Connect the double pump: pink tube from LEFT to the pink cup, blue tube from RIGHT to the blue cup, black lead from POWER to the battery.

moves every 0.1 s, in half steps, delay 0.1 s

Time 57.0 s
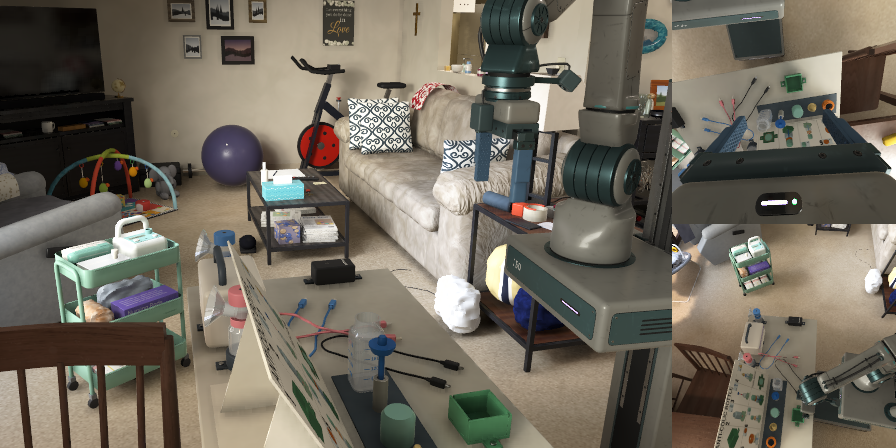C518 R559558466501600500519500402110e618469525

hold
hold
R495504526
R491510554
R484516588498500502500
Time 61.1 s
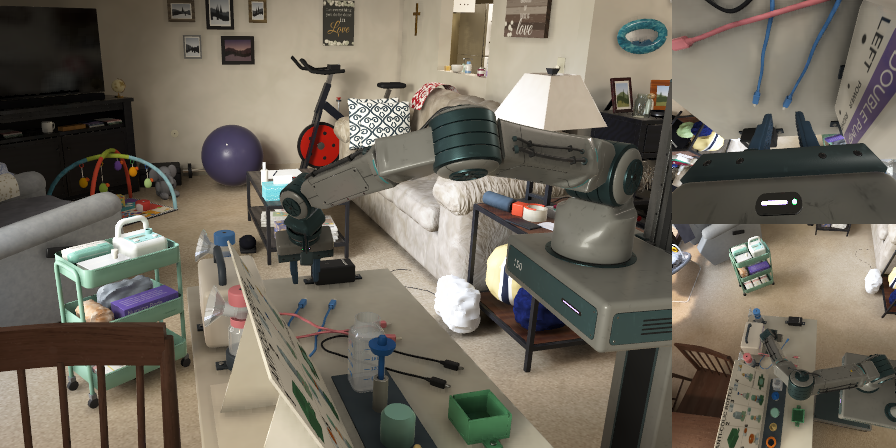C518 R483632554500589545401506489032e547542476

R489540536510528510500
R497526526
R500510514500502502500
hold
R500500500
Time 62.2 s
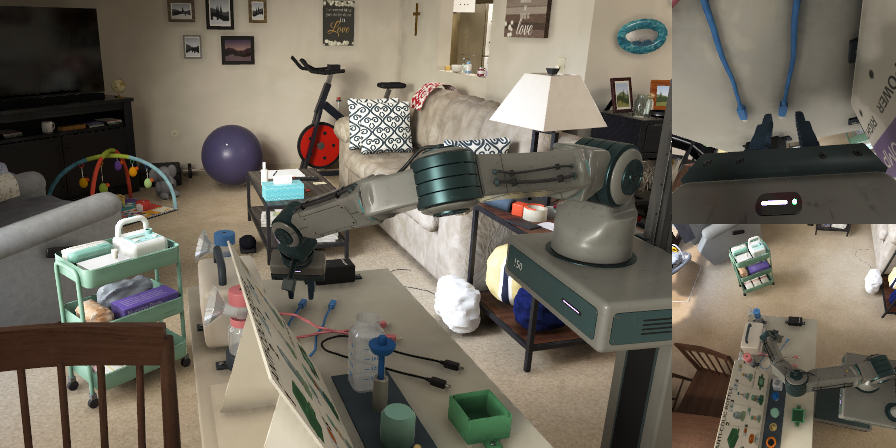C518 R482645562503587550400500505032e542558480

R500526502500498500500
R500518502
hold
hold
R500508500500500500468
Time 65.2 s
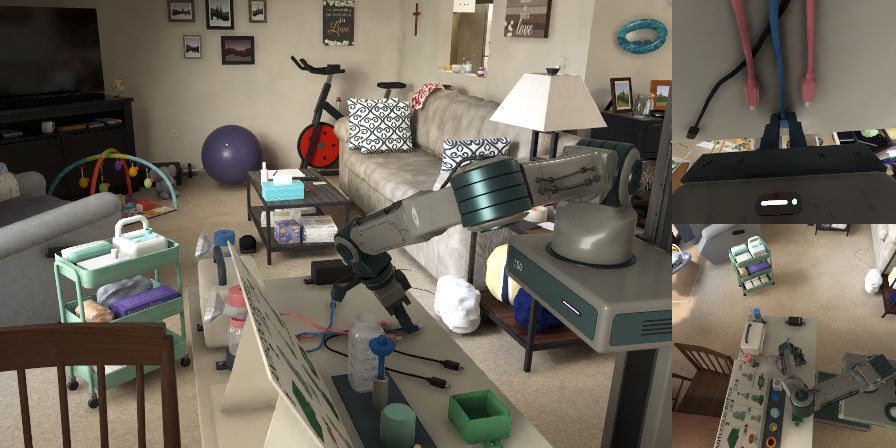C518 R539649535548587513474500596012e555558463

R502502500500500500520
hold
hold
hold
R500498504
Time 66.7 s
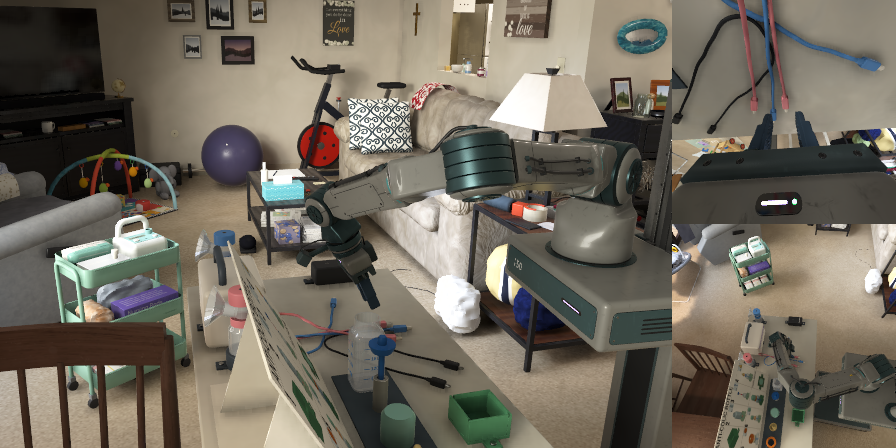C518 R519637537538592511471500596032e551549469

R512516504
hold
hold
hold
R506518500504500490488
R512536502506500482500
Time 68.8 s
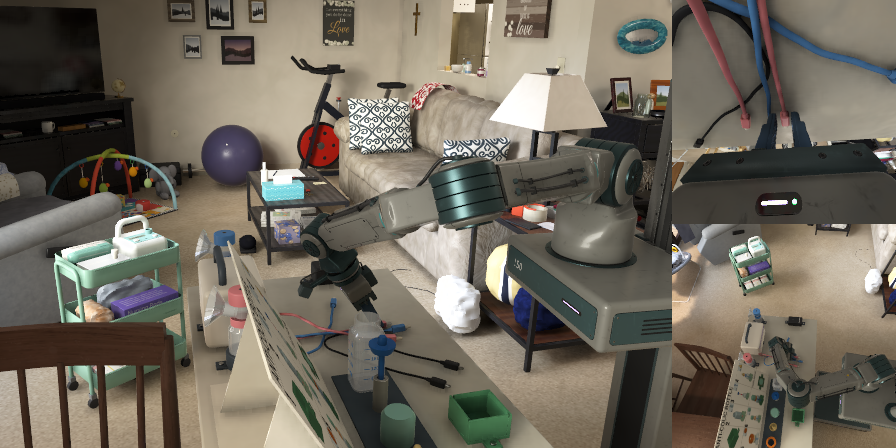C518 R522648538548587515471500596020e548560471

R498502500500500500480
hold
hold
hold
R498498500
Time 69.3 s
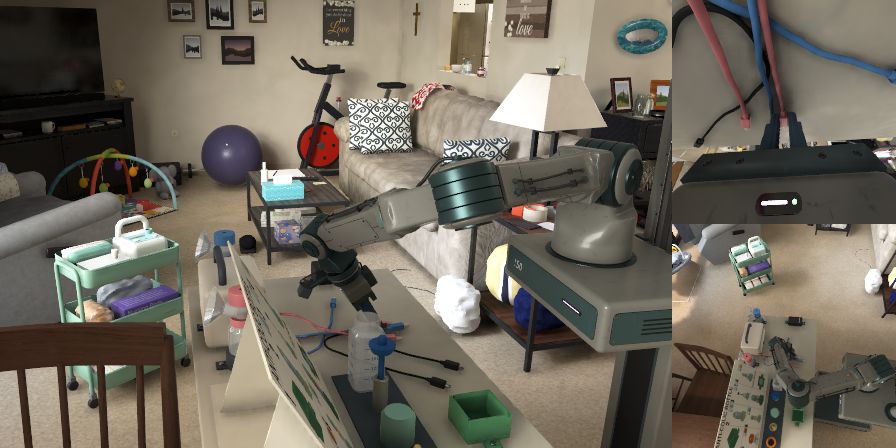C518 R522648538548586515471500596012e548560471

R492482504496496502500
R482462510490486504500e498470506
R474454517478462510500e498450510
R471460523466440513500e494432522
R467468525462424517500e493422530
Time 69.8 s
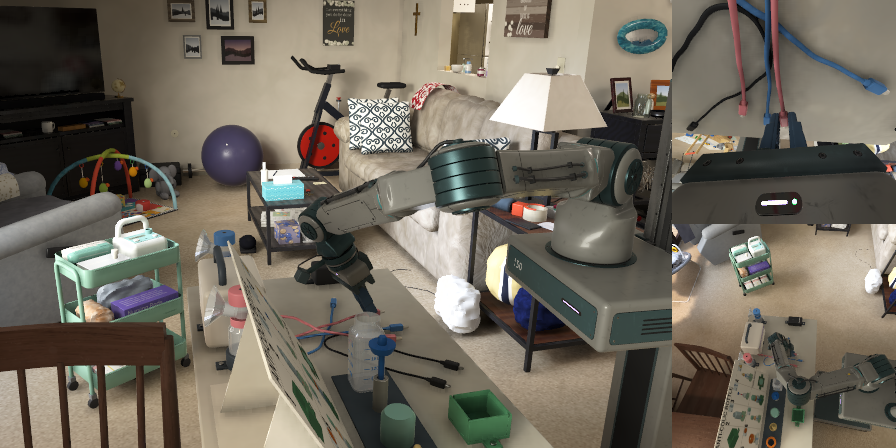C518 R518641540542590513453509588012e547554473

R463474525464418519500e495422534
R464480519468414521500e497424538
R462484517470414521500e495432544
R460488511476412521500
R460492505479410524500
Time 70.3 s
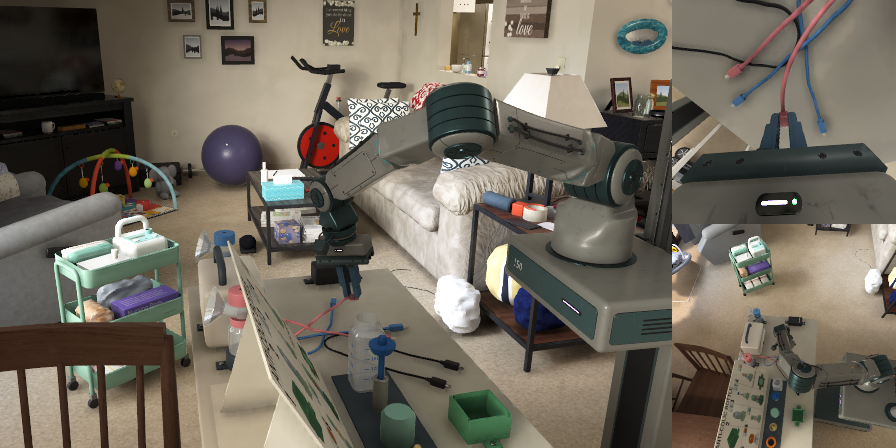C518 R508636546517598506405515527012e546535482

R462494495485410526500
R462498489489410528500e507444540
R462500481493410528500e507452538
R464504477497410530500e507454542
R466504477503410532500e505458546
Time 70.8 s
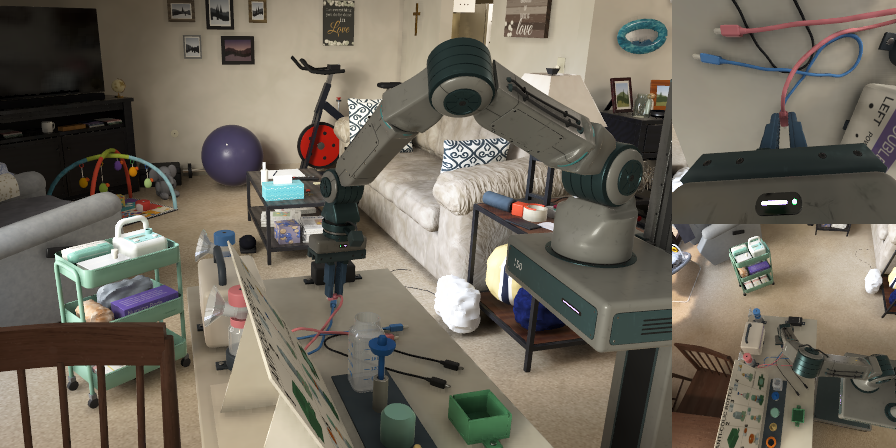C518 R498635543491600499415492448012e547520493

R467506475507412532500e503464548
R467506475511414532500e501474542
R467508475515418532500e497488530
R465510475519422532500e494504510
R463512475523424535500e488524490
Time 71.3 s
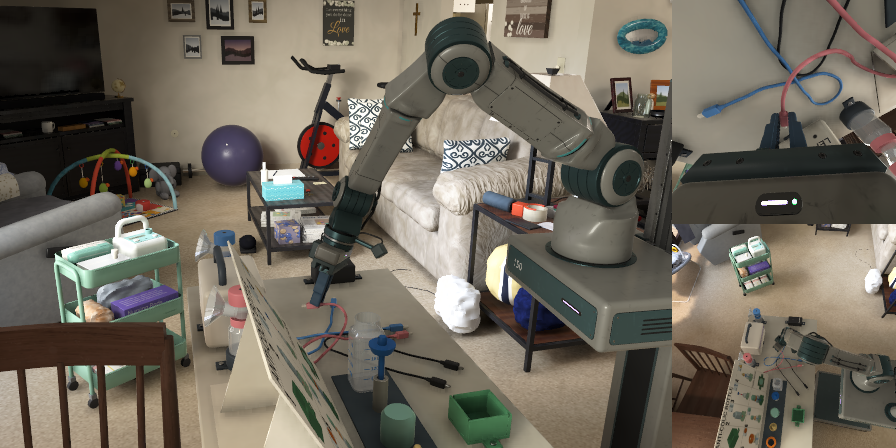C518 R490637537467594491478484404012e547512504

R462514477523434533500e487536472
R464512481521446526500
R468512485514466516500
R474510489
R482506496
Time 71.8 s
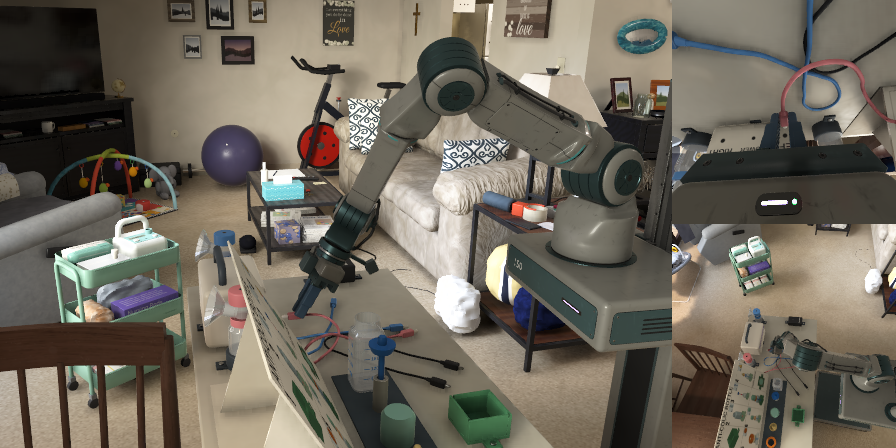C518 R481641532452587487526500403012e544520498

hold
hold
hold
hold
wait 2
R482494498
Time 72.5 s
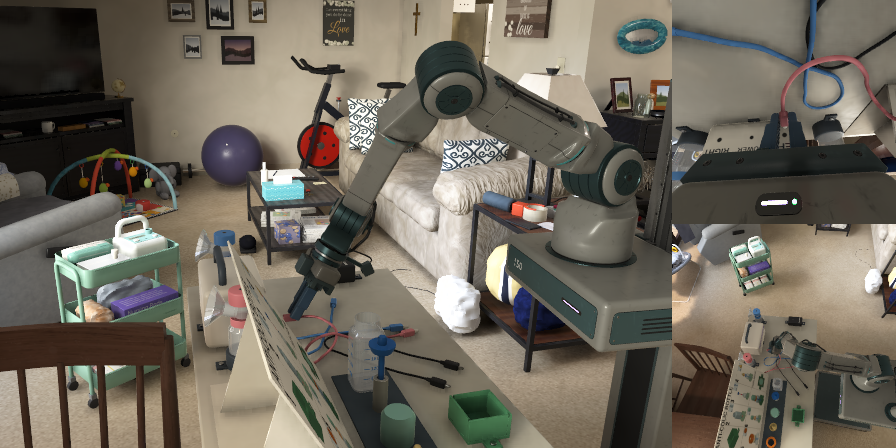C518 R479641531452587487526500403012e544521498

R466490497500500502500
R468494497
R478502498
R482506496
R480508494
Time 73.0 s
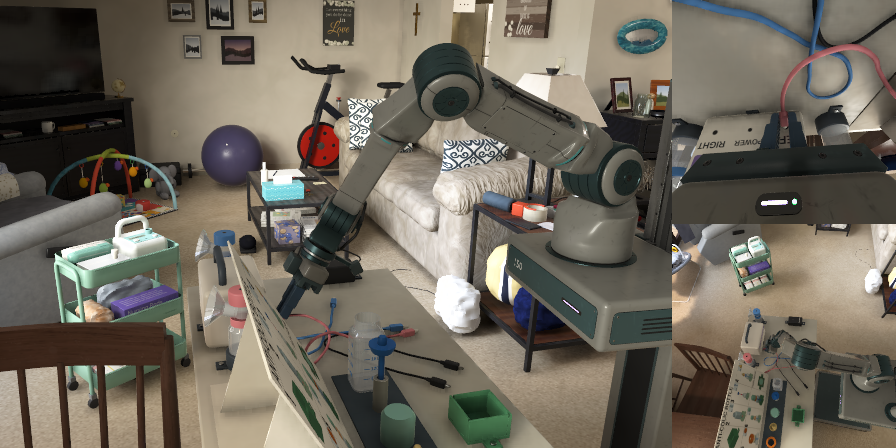C518 R473641531451586487526500404012e543522499

R478508496
R476506495
R466502491
R456502489
R456500489
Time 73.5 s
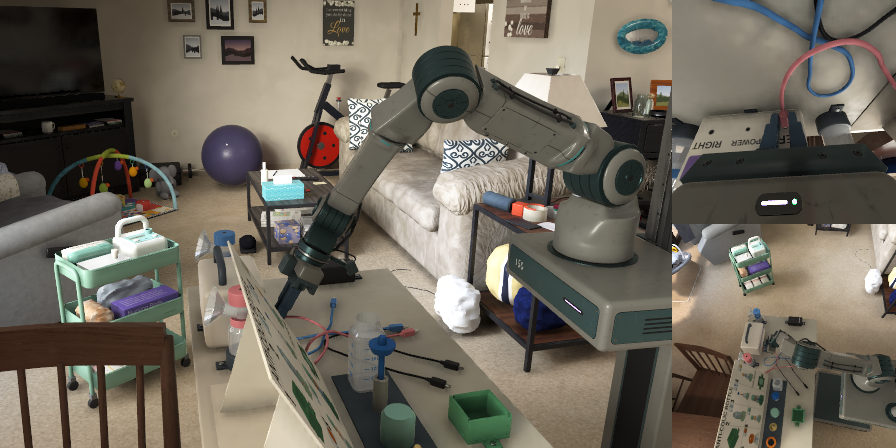C518 R471641530453587487527500404013e542523500

hold
hold
R490500500
R500500502
R502500502
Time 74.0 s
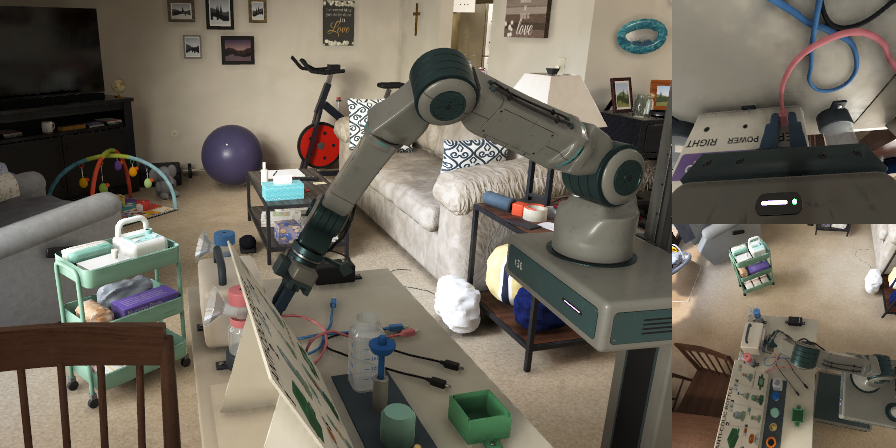C518 R469641529453587487526500404012e541524500

hold
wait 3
R502498502
hold
hold
R504498502500500500520
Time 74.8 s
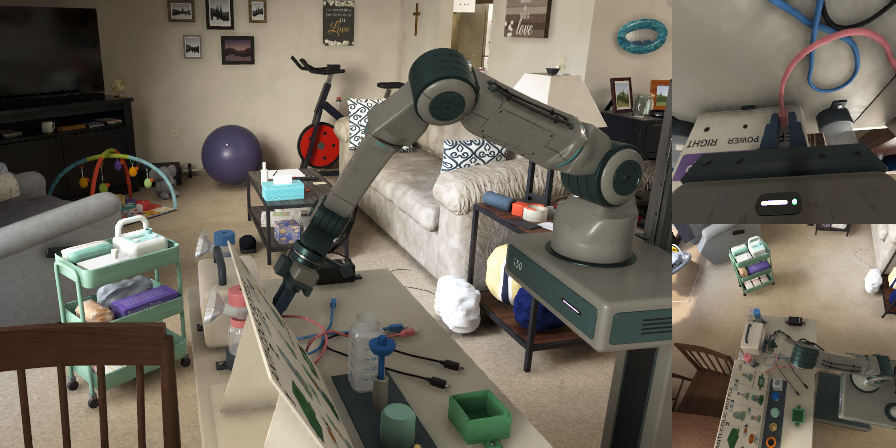C518 R469641529451586487526500404012e542524500

hold
hold
hold
R508490500
R522470504
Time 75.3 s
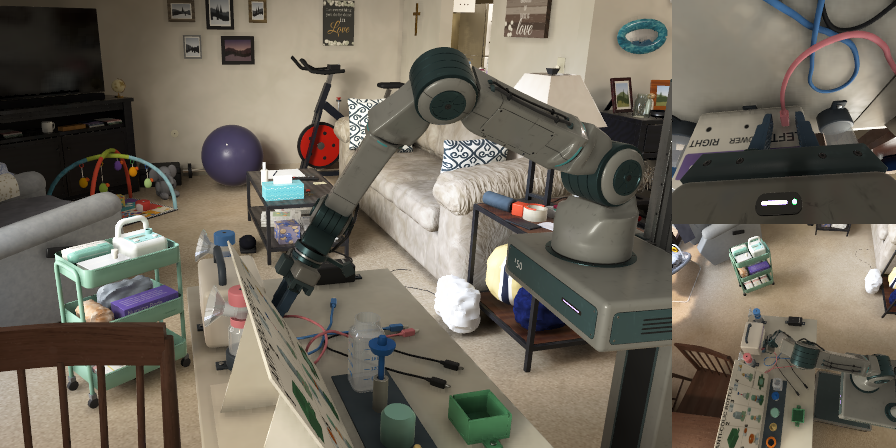C518 R469641530451586487526500403032e542524500

R540452505496512494500
R556446501486534482500
R562454497481554474500
R560466497481566470500e538456487
R558478495483572468500e533478463
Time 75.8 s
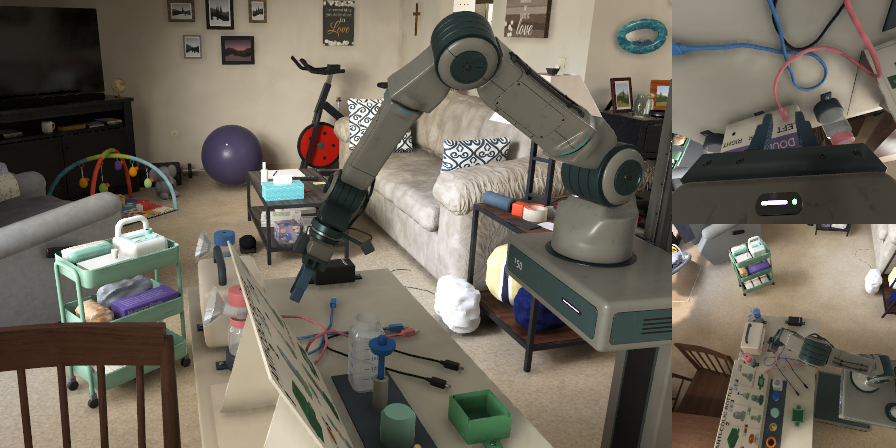C518 R482630530460591490498489401032e549510502

R556486491485578468500e529498447
R558490491487582468500e525512437
R558494493491584468500e522526428
R556496493497586470500e518536426
R554500493501590472500e516544428
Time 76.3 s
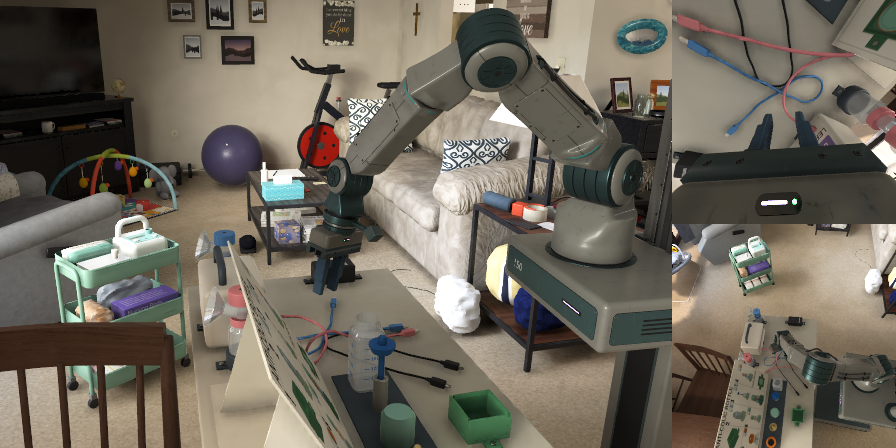C518 R496626529483599500431488429032e557509488

R554504491505590472500e511550432
R554510493509590474500e509558436
R554514495515590476500
R556516495520590480500
R556518495524588483500
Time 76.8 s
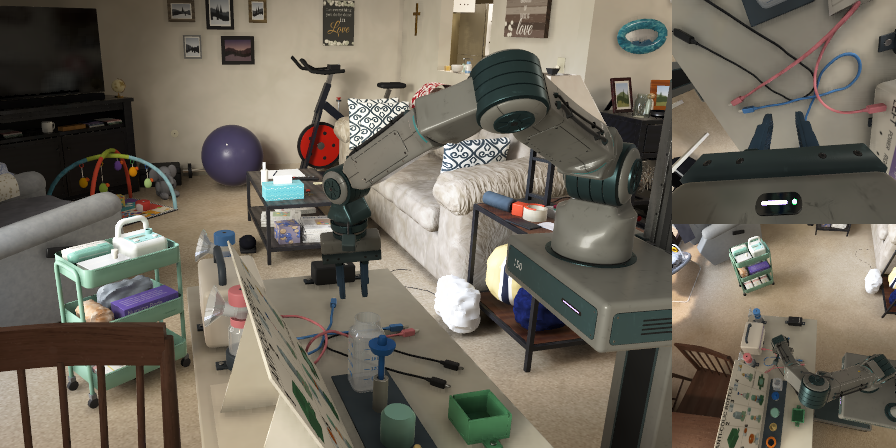C518 R511628527511599511401510502032e560523471

R556520497528586483500e507574454
R556524499530584485500e505578460
R558528501534580487500e507578464
R558528503536574489500e507574470
R552528507532560491500e507568476
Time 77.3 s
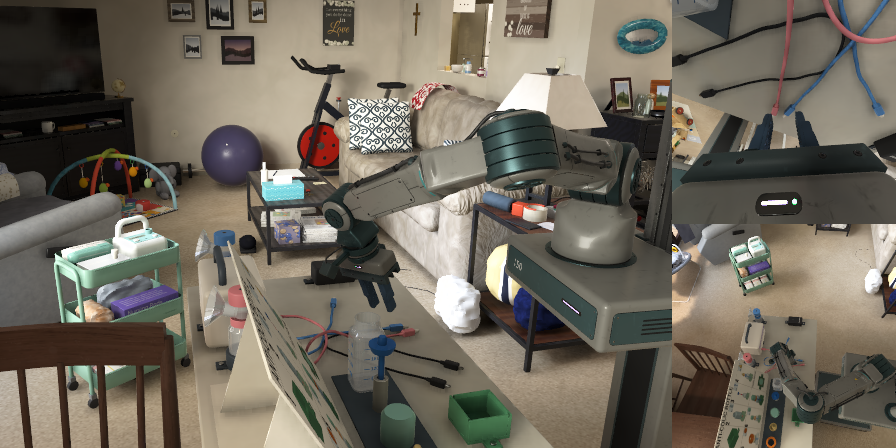C518 R526634527535591520432510572032e562541460

R544526509524544495500e504550486
R534522511514524496500
R524516509
R512510504502502500500
hold
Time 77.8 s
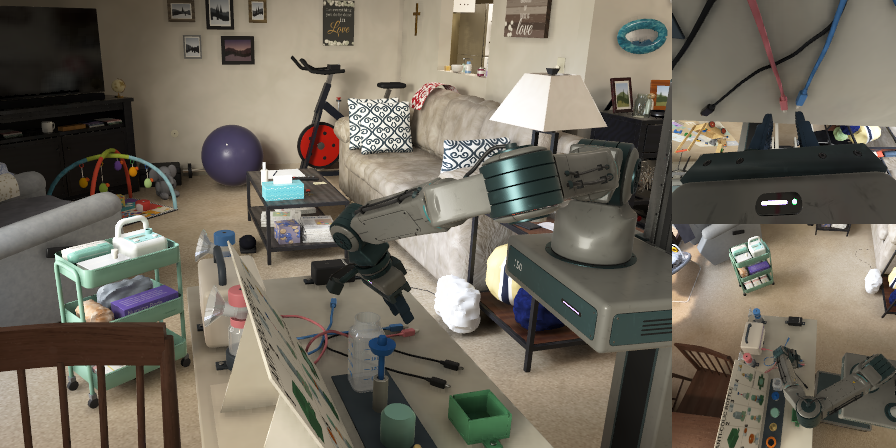C518 R535639529545587523454500589032e563553456

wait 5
R498500500
hold
R500500500
hold
R502504500500500500492
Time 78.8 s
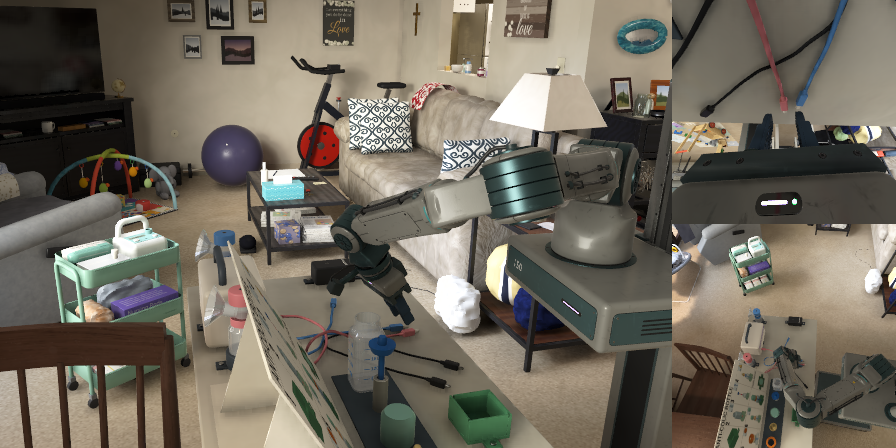C518 R535640529544587523454500589032e563553456

R504522502
R506538504500498500500
R504540504
R504534502
R502524502
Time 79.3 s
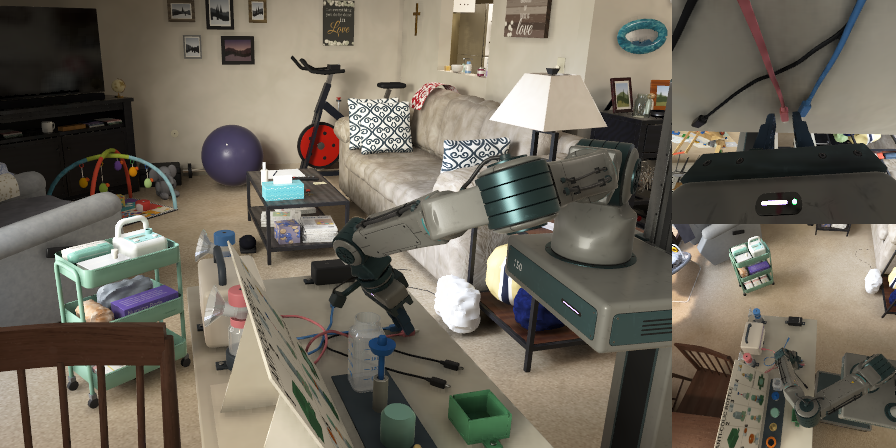C518 R536647529544586524454500589024e562556457

R500516500
hold
hold
hold
R500502502498500500476
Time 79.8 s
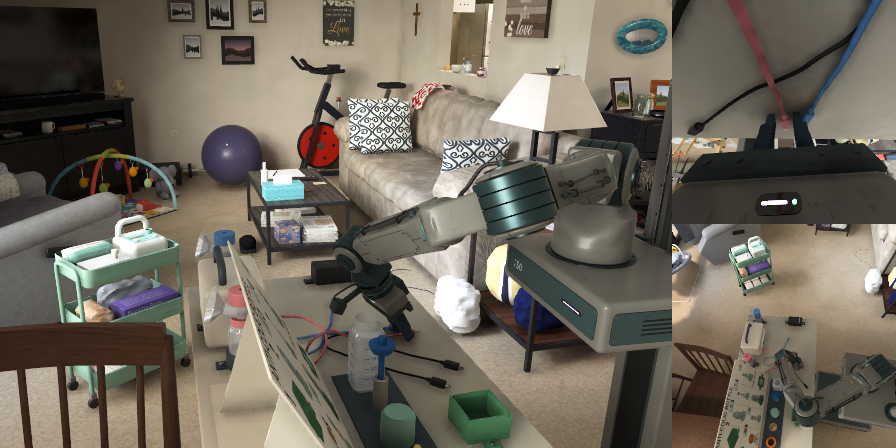C518 R536649529544586524454500589024e562558457

hold
R500502500500500500500
hold
R498496500
R494476502500500502500e502490500
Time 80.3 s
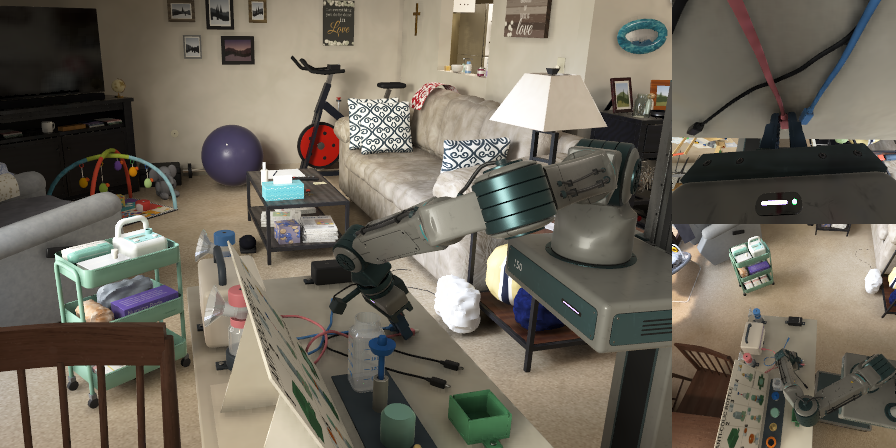C518 R536649529544586523454500589012e561558457

R484450510500502508500e504474500
R472428521502504520500e508452500
R455414535505506530500e508442502
R441408541505508540500e508432508
R429408536503510548500e510432510
